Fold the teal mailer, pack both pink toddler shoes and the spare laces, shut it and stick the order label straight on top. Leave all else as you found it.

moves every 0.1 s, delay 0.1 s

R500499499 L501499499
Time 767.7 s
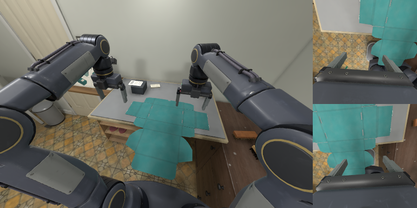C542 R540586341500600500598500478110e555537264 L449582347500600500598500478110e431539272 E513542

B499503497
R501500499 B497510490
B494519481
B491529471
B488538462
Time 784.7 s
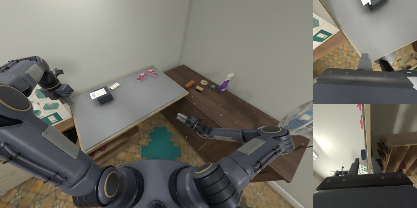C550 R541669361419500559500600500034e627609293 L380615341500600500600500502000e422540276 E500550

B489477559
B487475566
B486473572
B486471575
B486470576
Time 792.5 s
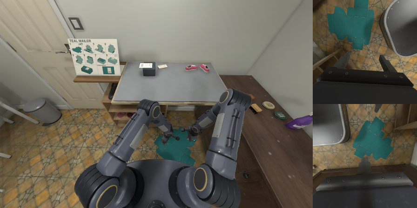C550 R567721336492600502498497600000e584585325 L523734338504600506445507417090e491602325 E500550

R500520499e501522500 L499520499e499522500
R499521500e501523500 L499521499e500523500
R499521500e501523500 L499522499e500523500
R499520499e501522500 L500521499e499523501
R500518499e501520500 L500518500e499521501
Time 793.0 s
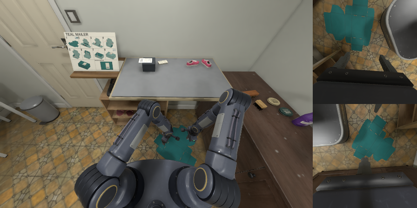C550 R567721336492600502498497600000e584585325 L523734338504600506445507417090e491602325 E500550

R500517499e501519499 L499516500e499518501
R499519499e501521500 L499519500e499521500
R499520499e501522500 L500520499e500522500
R499520500e501521500 L500520499e499522500
R500521500e501522500 L499521499e499523501
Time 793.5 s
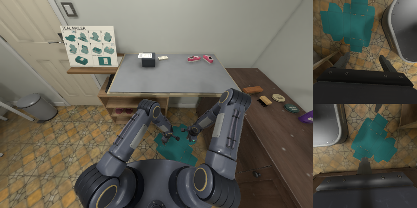C550 R567721336492600502498497600000e585585325 L523734338504600506445507417090e491602325 E500550

R499520499e501522500 L499521500e499523501
R499519499e501521500 L500519500e500521500
R500519499e501520500 L500519499e500520500
R500518500e501520500 L499518499e499520500
R499518500e501520500 L499518499e499520501
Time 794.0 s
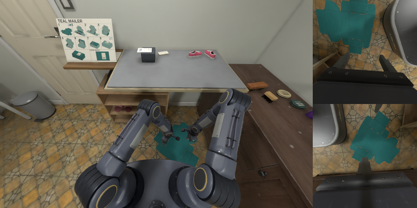C550 R567722336492600502498497600000e585585326 L523734338504600506445507417090e491603325 E500550

R499518499e501520500 L500518500e499520501
R500518499e501520500 L500519500e500520500
R500518499e501520500 L500518500e500520500
R499517500e501519500 L499517499e499519500
R499517499e501519500 L499517499e499519501
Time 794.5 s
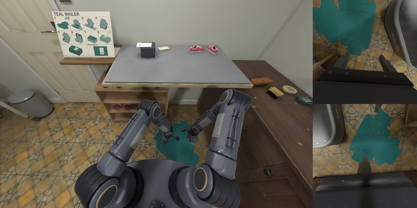C550 R567722336492600502498497600000e585586326 L523734338504600506445507417090e491604325 E500550

R500517499e500518500 L500517500e499519501
R500516499e501518499 L500516500e499518500
R499518500e501520499 L499519499e499520500
R499521500e501522500 L500521499e500522500
R499521500e501522500 L500520500e500522500
